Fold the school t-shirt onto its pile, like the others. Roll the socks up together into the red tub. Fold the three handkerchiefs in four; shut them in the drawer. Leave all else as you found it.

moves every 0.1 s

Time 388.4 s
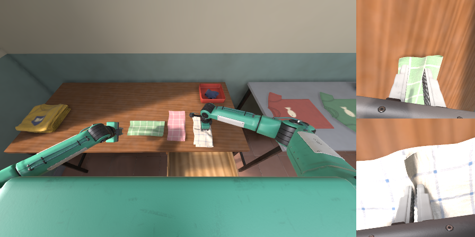C555 R541691359500600500503500600006e611606306 L406672347500585552500448585022e348604248 E500554

R501501499500500500495
hold
hold
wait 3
R501501499500500500510
R501501499500500500507
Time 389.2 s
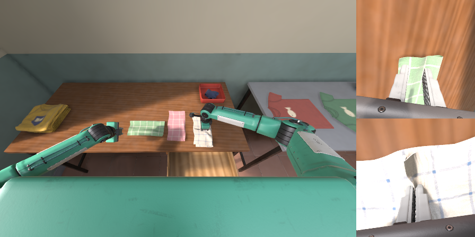C555 R541691359500600500503500600011e611606306 L406672347500585552500448585022e348604248 E500554

hold
hold
R501501499500500500497
hold
R501501498500500500511
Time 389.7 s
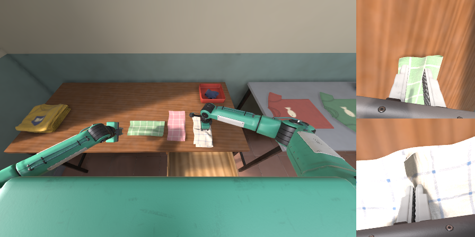C555 R541691359500600500503500600002e611606306 L406672347500585552500448585022e348604248 E500554

hold
hold
hold
R501501499500500500507
hold
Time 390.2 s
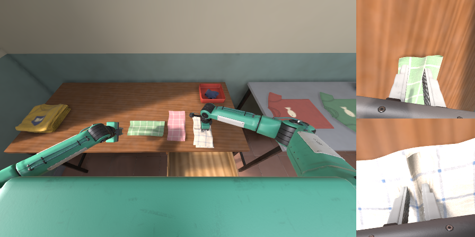C555 R541691359500600500503500600020e612606306 L406672347500585552500448585022e348604248 E500554

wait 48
R501501499500500500506
hold
hold
hold
R500501499500500500507
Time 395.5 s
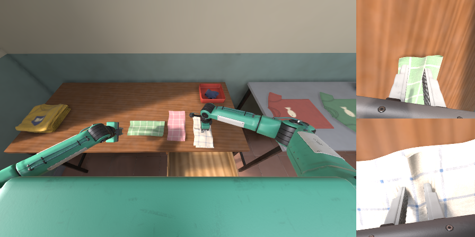C555 R541691359500600500503500600025e611606306 L406672347500585552500448585022e348604248 E500554

hold
hold
R501501499
R501501499500500501506
hold
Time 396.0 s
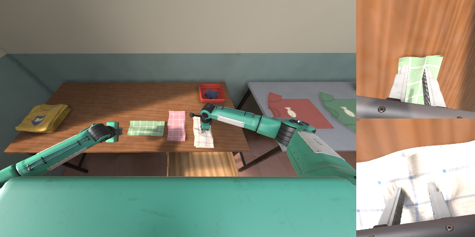C555 R541691359500600500503500600038e612606306 L406672347500585552500448585022e348604248 E500554

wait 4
R501499499
R501495499500500500503
R500490499
R501485499500500500510
R504485499
